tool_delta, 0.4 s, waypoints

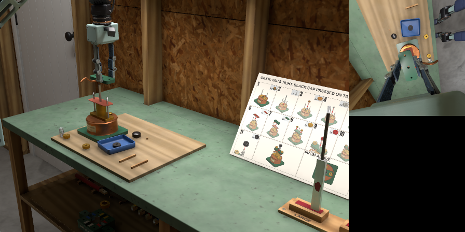R -250 403 1465, 0 100 0, -70 0 -71, 41. Base. Camera 650, 0 36 93, 100 0 0

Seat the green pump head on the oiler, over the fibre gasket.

R493509502500500501490 B500500500
